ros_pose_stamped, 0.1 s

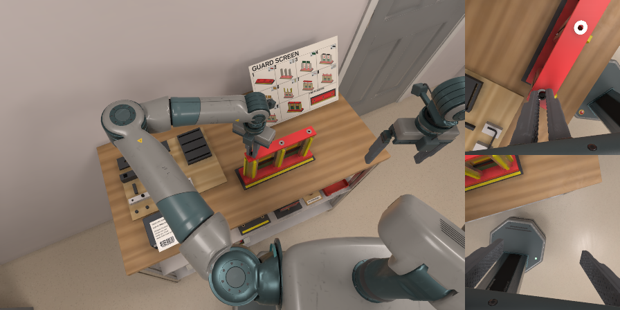R 380 -204 378, 0 0 -100, 0 -100 0, 128. L 490 186 212, 0 0 -100, -49 -87 0, 12. Base. Camera 25 229 1084, 46 3 -89, 1 -100 -3
right_pose: {position: {x: 0.3796, y: -0.2037, z: 0.3784}, orientation: {x: -1.000, y: 0.001, z: 0.002, w: 0.001}}
right_gripper: {position: 0.1280}
left_pose: {position: {x: 0.4903, y: 0.1864, z: 0.2116}, orientation: {x: -0.967, y: 0.254, z: 0.002, w: 0.000}}
left_gripper: {position: 0.0119}
base: {forward: 0.0000, left: 0.0000, turn_left: 0.000}

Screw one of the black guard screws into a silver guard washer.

right_pose: {position: {x: 0.3797, y: -0.2036, z: 0.3785}, orientation: {x: -1.000, y: 0.002, z: 0.002, w: 0.001}}
left_pose: {position: {x: 0.4906, y: 0.1862, z: 0.2108}, orientation: {x: -0.855, y: 0.519, z: 0.002, w: -0.002}}
left_gripper: {position: 0.0000}
